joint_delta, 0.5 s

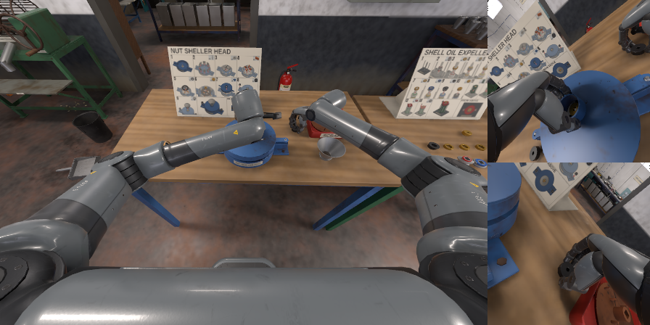R joints 49 52 -53 79 63 -47 12, 711 -248 19, -1 0 -100, 93 38 -1, 29, tips 16 22 124, 25 68 125, 6 67 125, -13 40 67. L joints 55 28 -60 101 24 -90 77, 603 -18 99, 2 -1 -100, -100 -9 -2, 45, tips 16 -14 124, 26 -76 125, 6 -75 125, -14 -43 56. Torso joints 627. Base. Head 0 54. Camera 124 0 552, 58 0 -81, 0 -100 0

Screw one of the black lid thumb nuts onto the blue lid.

R504508505511503490503483t502518495i499491497m500493497r500500496 L500501502503501497500485t503469493i499516497m500514496r500500500 B500500500 E500500
